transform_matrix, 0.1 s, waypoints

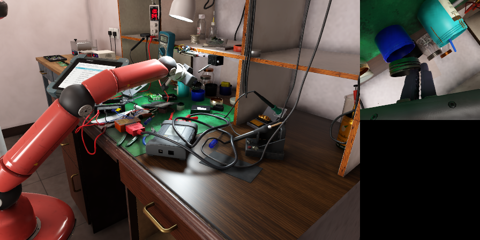R 616 553 853, 39 81 -43, -75 55 37, 5. Camera 696 -584 1147, -11 91 -39, 99 12 0
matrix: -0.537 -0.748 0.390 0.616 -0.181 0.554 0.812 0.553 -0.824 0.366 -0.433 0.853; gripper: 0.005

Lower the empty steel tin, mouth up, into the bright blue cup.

matrix: -0.544 -0.743 0.391 0.618 -0.166 0.552 0.817 0.558 -0.823 0.379 -0.423 0.853; gripper: 0.000
